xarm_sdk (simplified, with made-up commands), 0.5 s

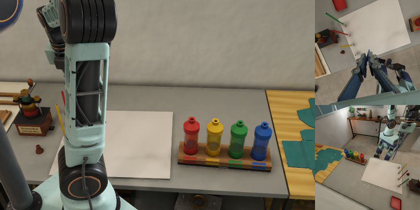R 269 324 367, 16 11 -98, 51 -86 -1, 7. Base. Camera -258 -501 1058, 57 52 -64, 65 -76 -3
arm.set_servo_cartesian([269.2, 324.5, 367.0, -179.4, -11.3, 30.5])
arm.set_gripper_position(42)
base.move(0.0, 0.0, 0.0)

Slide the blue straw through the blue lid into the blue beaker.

arm.set_servo_cartesian([341.6, 238.6, 395.5, -179.3, -11.3, 25.5])
